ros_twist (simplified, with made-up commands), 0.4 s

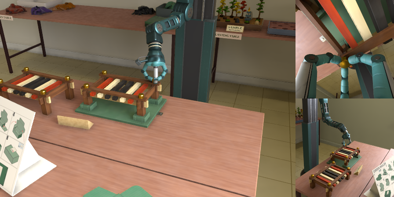R 469 -57 865, -1 -1 -100, -91 -40 1, 21, tips 0 -18 136, 16 9 135, -17 10 135. Base. Camera 1688 377 1466, -82 -32 -47, -36 93 0

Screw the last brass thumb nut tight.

twist: {linear: {x: 0.004, y: 0.000, z: 0.000}, angular: {x: 0.02, y: -0.01, z: -0.96}}
gripper: {position: 0.007}
thumb: {thumb_x: 0.000, thumb_y: 0.000, thumb_z: 0.000}
index: {index_x: 0.000, index_y: 0.000, index_z: -0.002}
middle: {middle_x: -0.002, middle_y: -0.003, middle_z: -0.001}
cmd_vel: {linear: {x: 0.000, y: 0.000}, angular: {z: 0.000}}
